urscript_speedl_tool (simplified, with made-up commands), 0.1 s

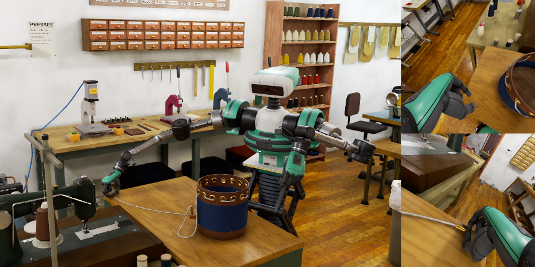R -432 861 1983, 7 98 -18, -79 -6 -61, 0, tips 18 36 106, 19 54 108, 6 43 65, -9 41 57, -21 39 52. L 334 612 1585, -28 89 37, 13 -34 93, 8, tips 15 -31 124, 15 -63 126, 7 -44 74, -10 -40 66, -22 -39 59. Base. Camera 1708, 0 25 97, 100 -2 0

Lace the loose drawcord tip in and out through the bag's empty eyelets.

right: speedl(in_tool([0.012, 0.004, -0.061, 0.00, 0.00, 0.00]), a=5)
right: rq_move(255)
right: set_thumb([0.000, 0.000, 0.000])
right: set_index([0.000, 0.000, 0.000])
right: set_middle([0.000, 0.010, -0.015])
right: set_ring([-0.009, 0.006, -0.003])
right: set_little([-0.004, 0.010, -0.007])
left: speedl(in_tool([0.000, 0.000, 0.000, 0.00, 0.00, 0.00]), a=5)
left: rq_move(235)
left: set_thumb([0.000, 0.000, 0.000])
left: set_index([0.000, 0.000, 0.000])
left: set_middle([0.000, 0.000, 0.000])
left: set_ring([0.000, 0.000, 0.000])
left: set_little([0.000, 0.000, 0.000])
set_base([0.000, 0.000, 0.00])
